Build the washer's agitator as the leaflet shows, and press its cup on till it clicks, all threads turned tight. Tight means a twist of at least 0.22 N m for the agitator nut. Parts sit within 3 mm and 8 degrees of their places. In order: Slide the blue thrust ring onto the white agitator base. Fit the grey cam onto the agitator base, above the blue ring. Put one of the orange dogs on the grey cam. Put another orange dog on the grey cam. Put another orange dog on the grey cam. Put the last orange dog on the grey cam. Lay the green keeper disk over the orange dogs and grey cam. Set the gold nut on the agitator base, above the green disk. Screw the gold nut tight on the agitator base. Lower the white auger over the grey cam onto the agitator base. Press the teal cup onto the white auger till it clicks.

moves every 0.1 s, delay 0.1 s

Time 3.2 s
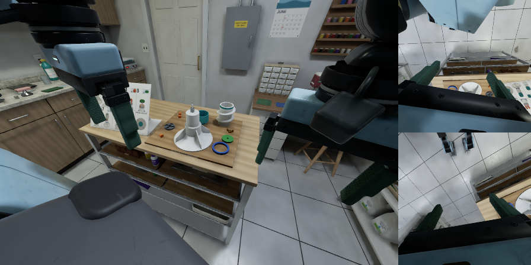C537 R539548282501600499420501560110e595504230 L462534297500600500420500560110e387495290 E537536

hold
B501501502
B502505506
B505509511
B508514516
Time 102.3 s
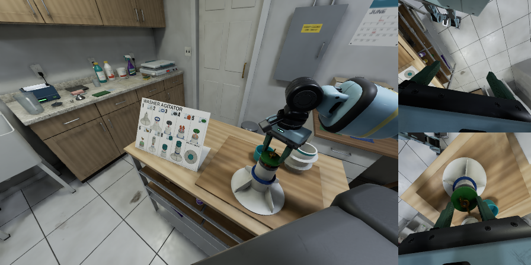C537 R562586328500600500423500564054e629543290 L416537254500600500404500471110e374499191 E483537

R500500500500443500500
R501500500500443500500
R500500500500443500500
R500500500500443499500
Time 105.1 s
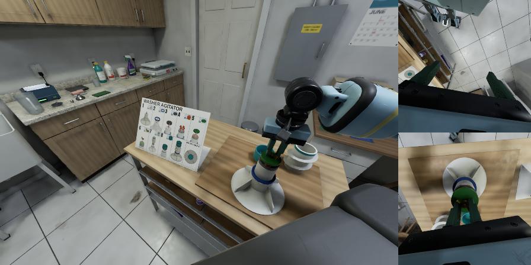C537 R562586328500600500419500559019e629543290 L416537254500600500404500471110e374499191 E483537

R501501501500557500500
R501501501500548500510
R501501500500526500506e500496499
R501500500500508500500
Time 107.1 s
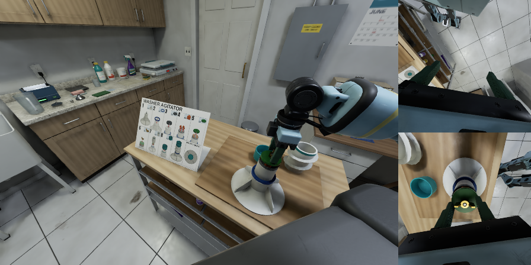C537 R562586328500600500501500400043e629544290 L416537254500600500404500471110e374499191 E483537

R500500500500458500500
R500501500500481500500
hold
R500500500501500500494
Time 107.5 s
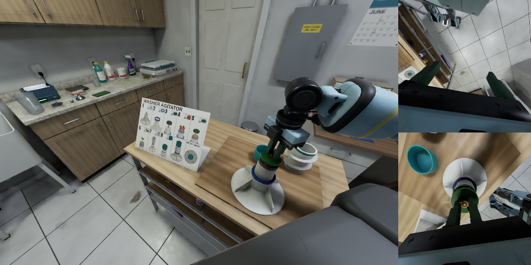C537 R562586328500600500528500404019e629544290 L416537254500600500404500471110e374499191 E483537

R500500500500515500500
R500500500500538501500
R500500500500553501500
R500500500500557500500e500497500
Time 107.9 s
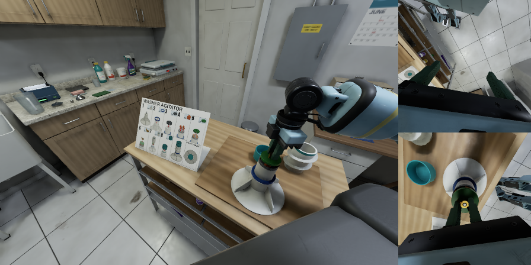C537 R562586328500600500481500402018e629544290 L416537254500600500404500471110e374499191 E483537

R500500500500557500500
R500501500500557500500
R500501500500557501500
R500501501500557501500
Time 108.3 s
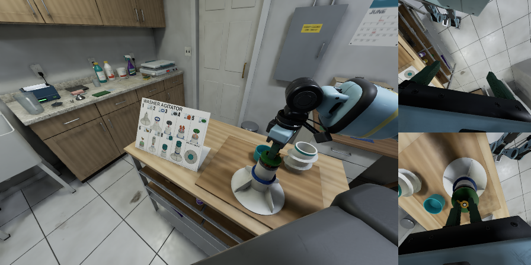C537 R562586328500600500409500459018e629544289 L416537254500600500404500471110e374499191 E483537

R500501501500557501500
R500501501500557500500e500497500
R500501501500557500500
R501501501500557501500
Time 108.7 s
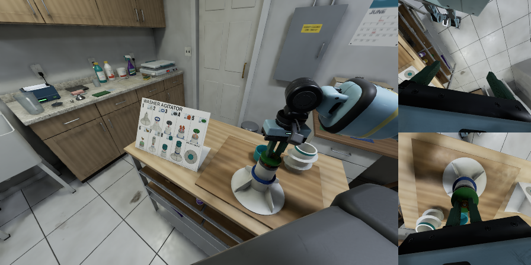C537 R562586328500600500409500542018e629543290 L416537254500600500404500471110e374499191 E483537

R501501501500557501500
R501501501500557500500
R501501500500555500500e499496500
R501501500500536500500
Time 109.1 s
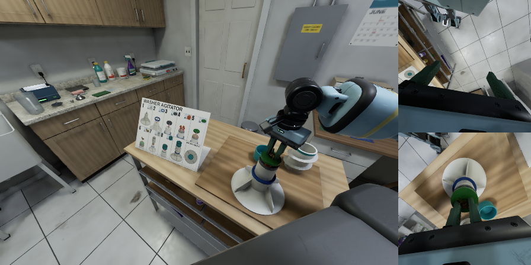C537 R562586328500600500467500594018e629543289 L416537254500600500404500471110e374499191 E483537

R501500500500514500500
hold
hold
R501500500500500500510
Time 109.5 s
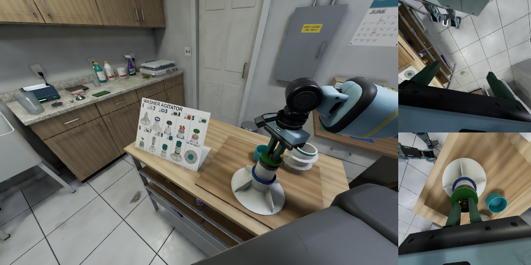C537 R562586328500600500472500596018e629543289 L416537254500600500404500471110e374499191 E483537

R501500500500500500506
hold
hold
R499500500500497500530
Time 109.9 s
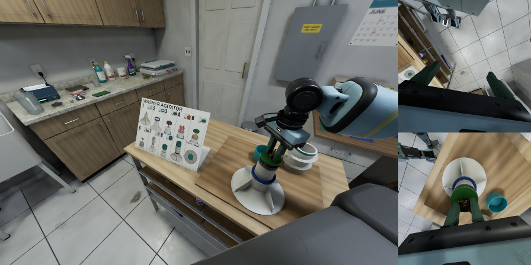C537 R562586328500600500473500596024e629543289 L416537254500600500404500471110e374499191 E483537

R500500500500478500500
R500500500500456500500
R501500500500446499500
R501500500500443499500
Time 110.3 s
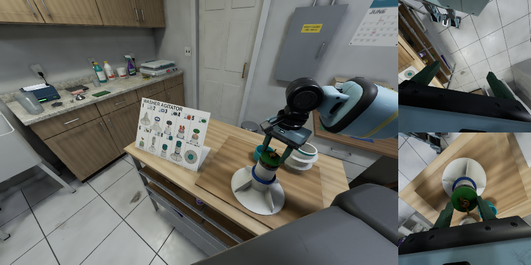C537 R563586328500600500420500560054e629543289 L416537254500600500404500471110e374499191 E483537

R500499500500443500500
R500500500500443500500
R500500500500443499500e499498501
R500500500500443499500
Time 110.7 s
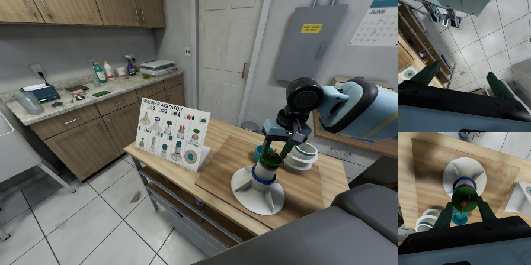C537 R563586328500600500402500479054e629544289 L416537254500600500404500471110e374499191 E483537

R499500500500443500500
R500501500500443500500
R501500500500443500500
R500500500500443499500
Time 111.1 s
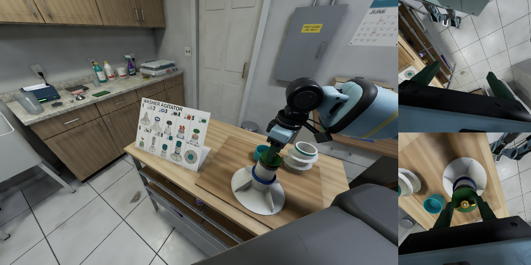C537 R563586328500600500452500413054e629544289 L416537253500600500404500471110e374499191 E483537

R500500500500443499496e499498501
R500500500500443500500
R500499500500450500464
R500500500500472500500
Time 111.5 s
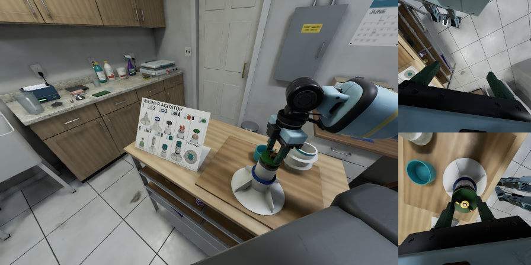C537 R563586328500600500525500403029e629544289 L416537254500600500404500471110e374499191 E483537

R500500500500491500500
hold
R500500500500507500495
R500500500500529500500
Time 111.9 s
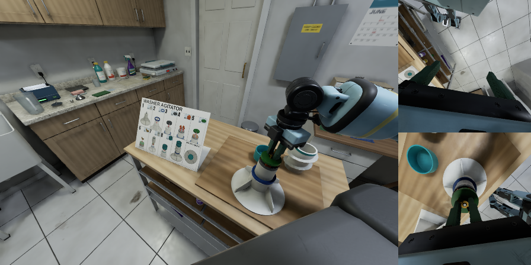C537 R563586328500600500524500403018e629544289 L416537254500600500404500471110e374499191 E483537

R500500500500548500500
R500501500500556500500e501498499
R500501501500557500500
R500501501500557500500
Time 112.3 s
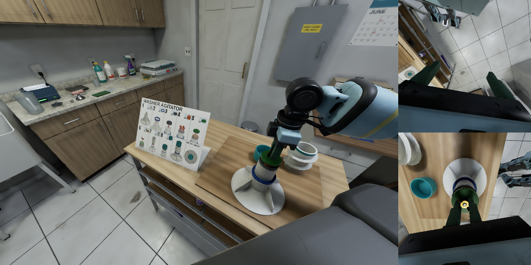C537 R563586328500600500441500420018e629544290 L416537254500600500404500471110e374499191 E483537

R500501501500557500500
R500501501501557500500
R500501501501557500500e502497498
R501501501500557501500
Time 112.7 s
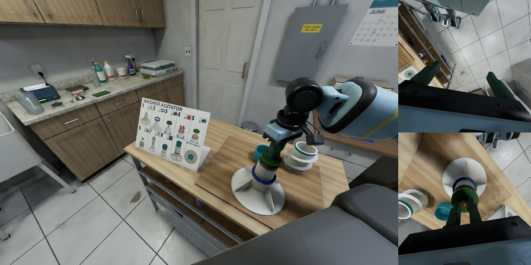C537 R562586327500600500402500481018e629543290 L416537253500600500404500471110e374499191 E483537

R501501501500557501500
R501501501500558500500
R501501501500557500500
R501501501500557500500
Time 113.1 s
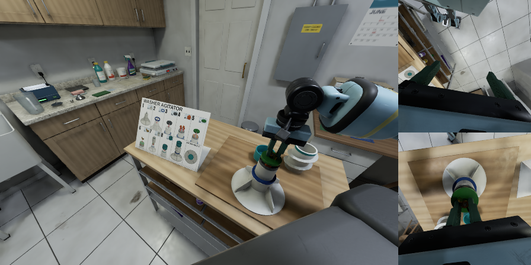C537 R562586327500600500421500562018e629544289 L416537253500600500404500471110e374499191 E483537

R501501501500557500500e501498499
R501501501500545500510
R502501501500522500506
hold
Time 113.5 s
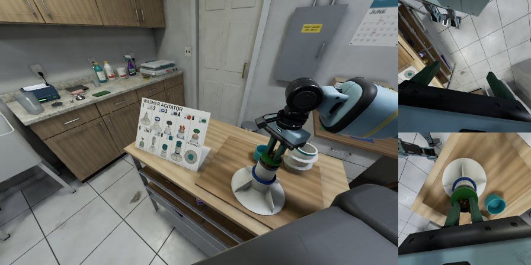C537 R563586328500600500472500596024e629543289 L416537253500600500404500471110e374499191 E483537

hold
R499500500500487500530
R499500500500464500500
R500499500500449500500
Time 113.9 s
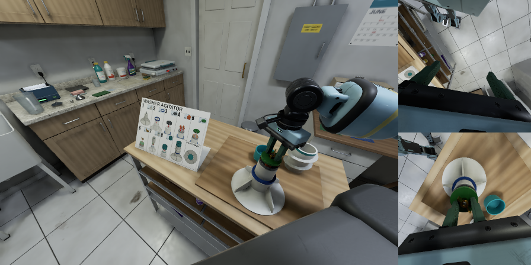C537 R562586328500600500450500586043e629543289 L416537253500600500404500471110e374499191 E483537

R501499500500444499500
R500500500500443499500e500498500
R499500500500443500500
R500500500500443500500
